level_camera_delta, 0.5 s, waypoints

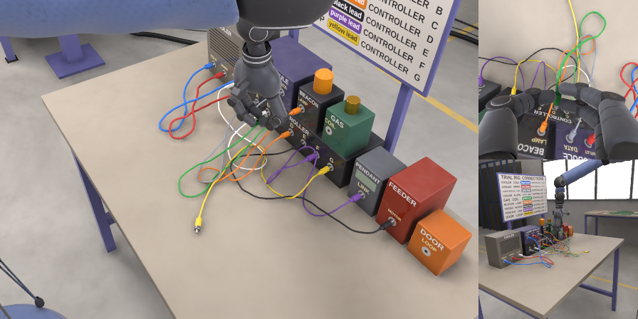R 46 706 838, 5 100 7, -78 -1 63, 4, tips 0 -15 159, 15 9 160, -15 13 161. Base. Camera 874, 0 70 71, 100 0 0

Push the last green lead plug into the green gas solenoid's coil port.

R599511458499529500496t500513492i500491494m500487494 B500500500
